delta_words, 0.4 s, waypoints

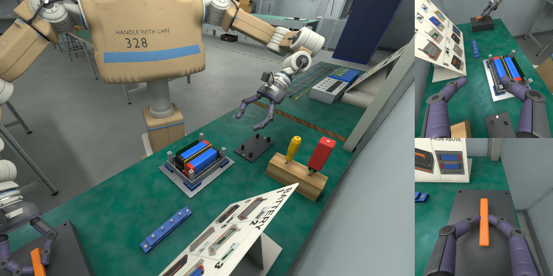R -381 498 148, 51 64 -57, -74 0 -67, 9, tips 0 -12 145, 0 13 146. L 137 335 505, -63 64 -43, -56 0 83, 62, tips 0 40 146, 0 -39 146. Base. Camera 578, 1 63 78, 100 -2 0

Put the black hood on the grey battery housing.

R right 9 up 49 away 10 ccw 5 close 9t500526485i500460473 L right 0 open 1t500500500i500500500 B500500500
